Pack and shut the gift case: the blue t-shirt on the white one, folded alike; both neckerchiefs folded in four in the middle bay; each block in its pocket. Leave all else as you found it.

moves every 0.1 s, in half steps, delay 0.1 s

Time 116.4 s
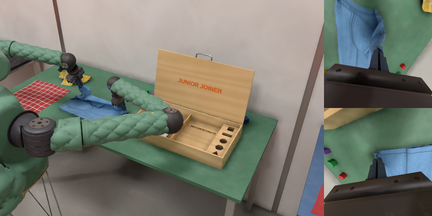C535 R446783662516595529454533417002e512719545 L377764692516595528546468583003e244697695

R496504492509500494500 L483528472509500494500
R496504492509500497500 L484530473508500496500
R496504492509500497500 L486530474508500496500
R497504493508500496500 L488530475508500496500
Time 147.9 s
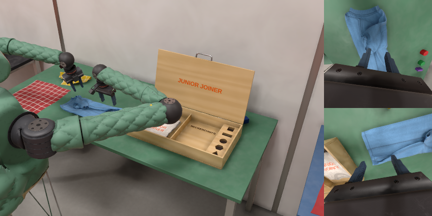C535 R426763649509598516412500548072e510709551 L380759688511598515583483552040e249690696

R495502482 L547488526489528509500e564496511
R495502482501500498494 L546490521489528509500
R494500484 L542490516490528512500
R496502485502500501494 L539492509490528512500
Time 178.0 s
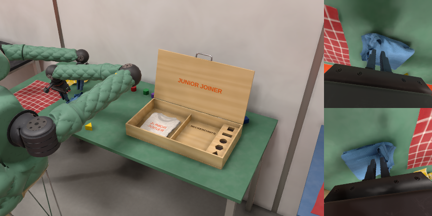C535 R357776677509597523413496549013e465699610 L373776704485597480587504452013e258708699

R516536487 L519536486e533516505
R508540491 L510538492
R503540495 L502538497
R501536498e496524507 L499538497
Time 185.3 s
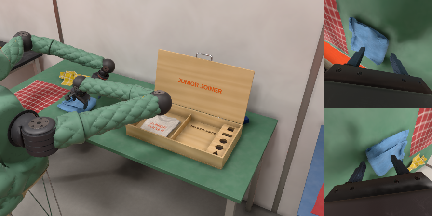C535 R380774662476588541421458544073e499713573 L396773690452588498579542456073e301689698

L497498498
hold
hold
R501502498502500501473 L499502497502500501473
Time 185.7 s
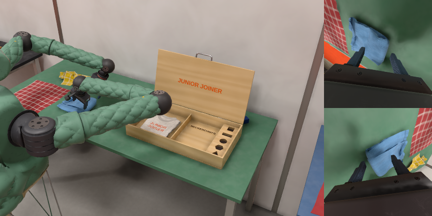C535 R380774662476588541421458544073e499713573 L396773690452588498579542456073e301689698

R504510498 L501510496
R508516498502500504500 L501518496502500504500
R510520499504500505500 L501522496504500505500
R512526501504500505500 L500526493504500508500
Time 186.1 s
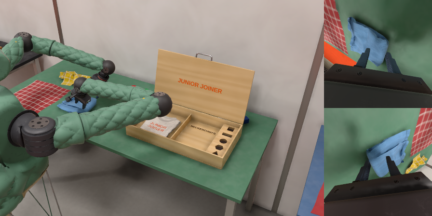C535 R382778663474587542422455543046e500717570 L396777689450587500578545457046e303691698

R510528499503500507500 L500526493504500508500
R506528499504500508500 L499528494504500505500
R501530498504500505500 L497530498502500504500e524518497
R497530501 L496532499
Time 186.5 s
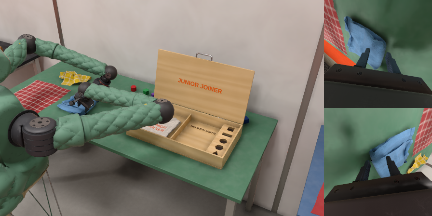C535 R384784663470584545424451542046e502723566 L396784689446584502576550458046e307694698

R493530503 L494530501
R489522505e490518512 L489524505
R486516507e490512515 L484514509
R483508508e493508514 L483506508
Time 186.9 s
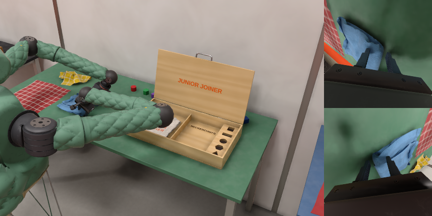C535 R382789664470584545424450542046e500727568 L395789689446584502576550458046e306696698

R485502504e491510513 L487500506
R492498502e494506508
Re498502503
hold
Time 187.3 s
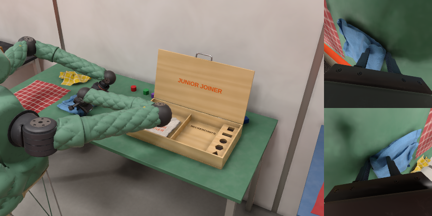C535 R380790665470584545424451542046e499727570 L393790691446584502576550458046e305697698

L498498499
hold
hold
hold
L498498499
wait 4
R498498499502500501497 L498498499500500500497
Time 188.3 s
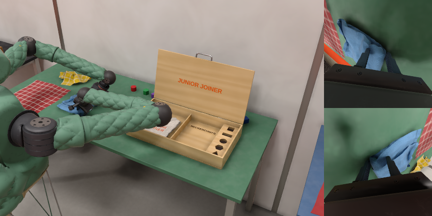C535 R380790665470584545424450542046e499727570 L393790691446584502576550458046e305697698

R498498499502500501496
R499498497500500500508
hold
R498498499500500500497 L498498499502500501497
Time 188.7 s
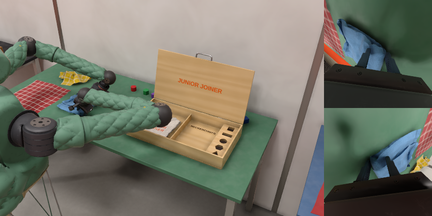C535 R380790665469584545424450542044e499727569 L393790691446584502576550458043e305697698

hold
L499496497500500500497
R498498499500500500497
L498498499500500500497
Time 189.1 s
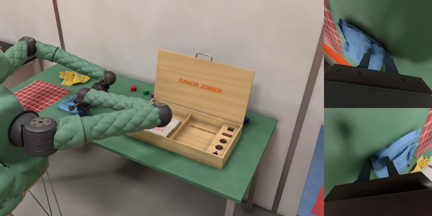C535 R380791665469584545424450542037e499728570 L393790691445584502575550458034e305697698

R498496499500500500497
L498498499501500498497
R499498497500500500497
L498496499500500500497
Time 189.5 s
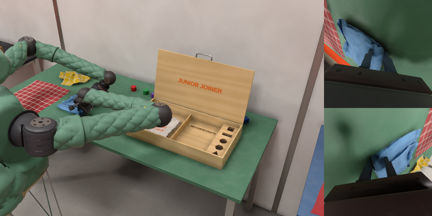C535 R380790665469584545425450542031e499727569 L393790691446584503576550458031e305697698

R498498499500500500497
L499498497500500500497
R498498499500500500497
L498498499500500500497
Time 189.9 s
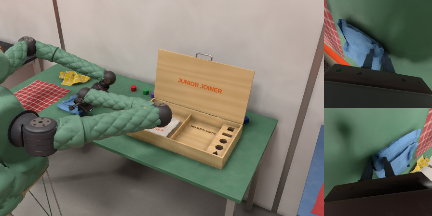C535 R380790665469584545425450542025e499728569 L393790691446584502576550458025e305697698

R499498497501500498497
L498496499500500500497
R498496499500500500497
L499498497500500500497
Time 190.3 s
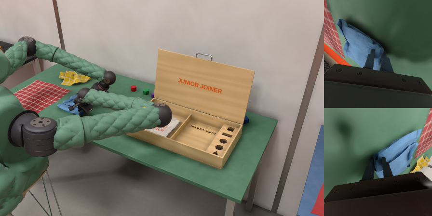C535 R380790665469584545424450542019e499728569 L393790691445584502576550458019e305697698

R498498499500500500497
L498498499500500500497
R497498498500500500497
L498496499500500500497
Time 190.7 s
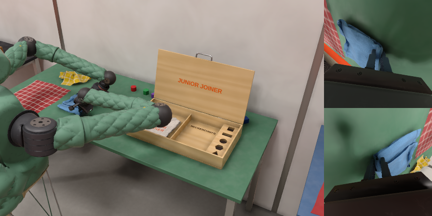C535 R380790665469584545424450542014e499728570 L393790691445584502575550458014e305697698

R499498497500500500497
L499498497501500498497
R498498499500500500497
R498496499
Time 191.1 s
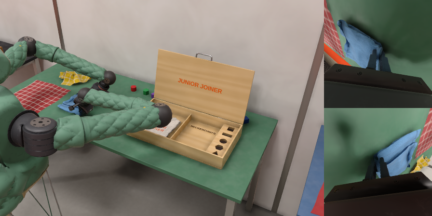C535 R380791665469584545425450542009e499728569 L393790691446584503576550458010e305697698

hold
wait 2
R498500499 L498498499
hold
hold
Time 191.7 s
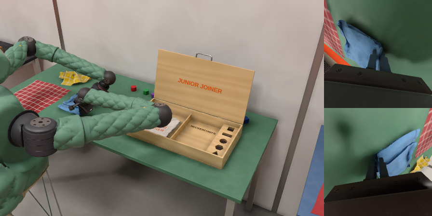C535 R380791665469584545425450542009e499728569 L393790691446584503576550458010e305697698

hold
L498500499
R499500497
hold
hold
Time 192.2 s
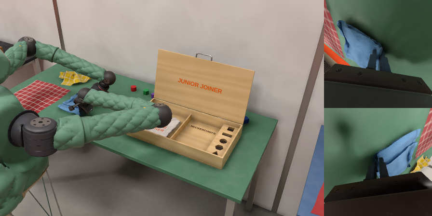C535 R380791665469584545425450542009e499728569 L393791691446584503576550458010e305697698

R498498499 L499500497
R498500499
hold
hold
L498500499
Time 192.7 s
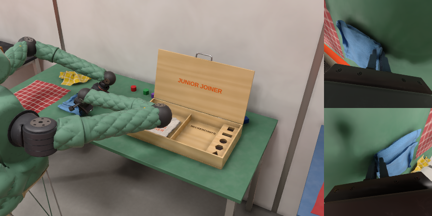C535 R380791665469584545425450542009e499728569 L393791691446584503576550458010e305697698

R498500499
hold
hold
R498500499 L498500499
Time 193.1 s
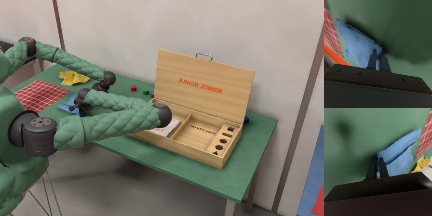C535 R380791665469584545425450542009e499728569 L393791691446584503576550458010e305697698

hold
hold
R498500499 L498500499
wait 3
R497486498499500497497 L496486499498500499497
R496470499496500495500 L494470501498500496507
R492454502496500492500e490462527 L492454502496500492500
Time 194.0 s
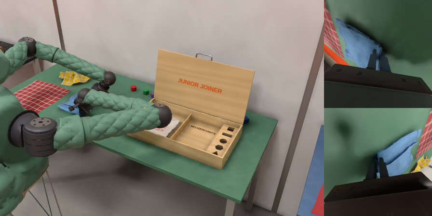C535 R380790665470584545424451542009e499727571 L392790691446584502576550458009e303696698

R491442503495500489500e488448533 L492440502495500489500e474476502
R489432502493500488500e484444535 L492432502493500488507
R492428502492500487500e481440536 L494428501492500487500
R493426503491500484500e482438534 L493426503491500484500
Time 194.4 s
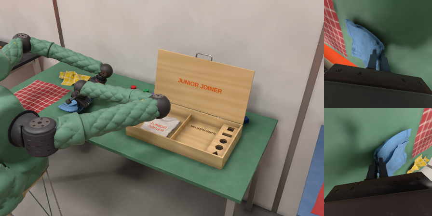C535 R378776666478589540420460545007e496714577 L391776692454589498580540455009e295690699

R494428501491498484500e478436533 L493426503491500484500e480494501
R494428501491498484500 L493428503491498484500e461488501
R497428501491496482500 L494428501491496482500
R499426502491496482500 L493426503491494482500
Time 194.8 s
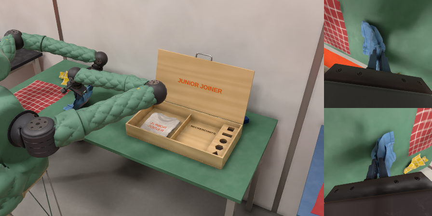C535 R378762667487593535416471546007e491698584 L390762693464593492584529454009e284685699

R497428501491494482500 L493428503489494483500
R500426500491494482500 L495426504489494483500e469494499
R503426499492492483500 L496426502492492483500e471488497
R508424498493490486500 L499426502494490487500e476484496
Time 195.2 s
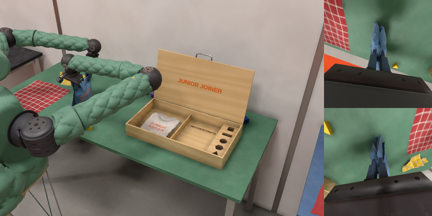C535 R377747667498596528411486543007e486684588 L388747694477596484589514457009e274682698

R512426496495488489500 L500426500495488489500e488486497
R522432493497486493500 L507430497496484492500e497490498
R531438489499480494500 L511436495499480494500e504488498
R535444487499478494500 L514444493498478496500e507486497
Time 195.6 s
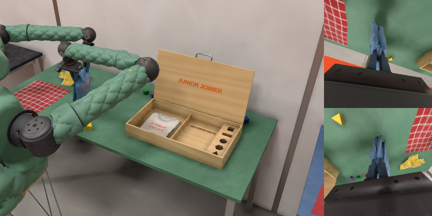C535 R382731667502597525405494532007e486675585 L389731694487597479595506468009e270677697

R539450485499478494500 L518448491498478496500
R539456485498478496500 L517456489499478497500
R540458486499478497500 L517460489499478497500
R540464486499478497500e526502464 L519464489499476497500
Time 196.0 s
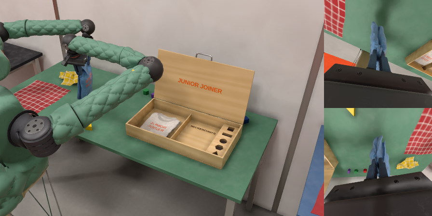C535 R389722664501597524402497518007e491673577 L392722693492597477598504482009e270673696

R543466485499476497500e523502465 L520466487499476497500
R545470487499476497500 L523468484499478497500
R546474485499478497500 L524472485499478497500
R548480486501478498500 L524478485502478497500e518488498
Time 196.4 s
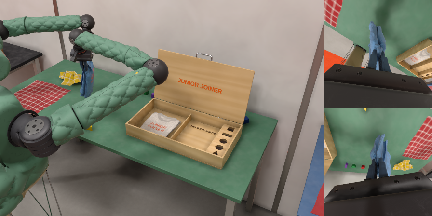C535 R398716662499597524400499501007e497672569 L397716691498597475600502499009e272670695

R549482487501478498500 L525482483502476497500
R550484485501478496500 L529484481501476498500
R549486487501478496500 L531488482499480497500
R533492490501486498500 L519492489499486497500
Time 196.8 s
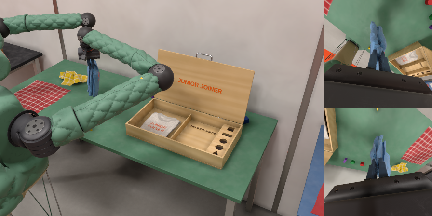C535 R409713660497597524401501484007e502675560 L403713688504597476599500516009e275667695

R511496495500496500500 L506496494
hold
hold
hold
